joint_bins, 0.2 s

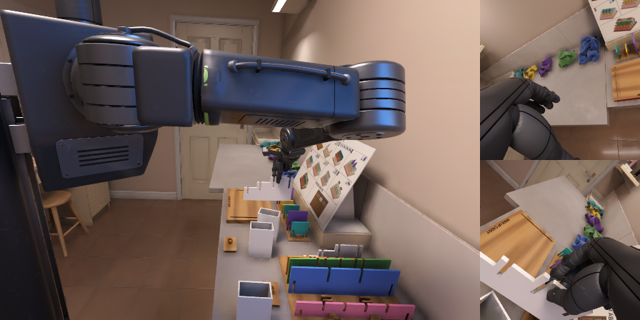R joints 90 34 -111 97 75 -28 16, 545 -32 210, 5 7 -100, 57 81 8, 0, tips 13 33 104, 21 44 105, 4 45 105, -9 36 47, -18 36 42. L joints 41 119 -35 126 99 -50 22, 388 417 417, 0 0 -100, -100 0 0, 81, tips 13 10 103, 18 -89 104, 3 -89 105, -11 -90 102, -24 -88 86. Torso joints 933. Base. Camera 2 -517 497, 59 75 -30, 80 -60 4

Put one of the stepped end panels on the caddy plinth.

116 102 127 105 112 133 145 0 128 128 128 128 128 128 128 128 128 128 128 128 128 128 128 128 128 127 128 127 129 128 255 128 128 128 128 128 128 128 128 128 128 128 128 128 128 128 129 128 128 128
